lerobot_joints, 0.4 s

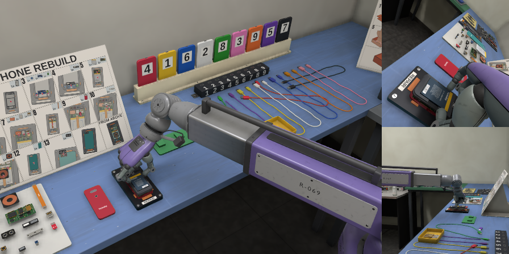R joints 23 86 150 36 -77 -78, 687 -156 30, -1 -1 -100, 65 76 -1, 16, tips 17 21 105, 17 73 105, 7 32 70, -8 28 65, -17 31 56. Torso joints 592. Base. Camera 363 553 851, 18 -75 -63, -96 -26 3
{"j1.pos": 23.4, "j2.pos": 86.4, "j3.pos": 149.9, "j4.pos": 35.6, "j5.pos": -77.1, "j6.pos": -78.2, "grip.pos": 18, "thumb_x.pos": 17.1, "thumb_y.pos": 21.5, "thumb_z.pos": 105.4, "index_x.pos": 17.0, "index_y.pos": 73.5, "index_z.pos": 105.2, "middle_x.pos": 6.7, "middle_y.pos": 32.2, "middle_z.pos": 70.1, "ring_x.pos": -8.2, "ring_y.pos": 28.1, "ring_z.pos": 65.0, "little_x.pos": -16.5, "little_y.pos": 30.6, "little_z.pos": 56.1, "t1.pos": 591.7, "forward.pos": 0.0, "left.pos": 0.0, "turn_left.pos": 0.0}

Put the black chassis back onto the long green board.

{"j1.pos": 23.5, "j2.pos": 85.7, "j3.pos": 156.4, "j4.pos": 35.5, "j5.pos": -77.8, "j6.pos": -77.9, "grip.pos": 1, "thumb_x.pos": 17.2, "thumb_y.pos": 29.9, "thumb_z.pos": 102.5, "index_x.pos": 18.2, "index_y.pos": 65.0, "index_z.pos": 102.0, "middle_x.pos": 6.7, "middle_y.pos": 32.2, "middle_z.pos": 70.1, "ring_x.pos": -8.3, "ring_y.pos": 28.2, "ring_z.pos": 63.8, "little_x.pos": -15.9, "little_y.pos": 30.7, "little_z.pos": 57.8, "t1.pos": 591.7, "forward.pos": 0.0, "left.pos": 0.0, "turn_left.pos": 0.0}
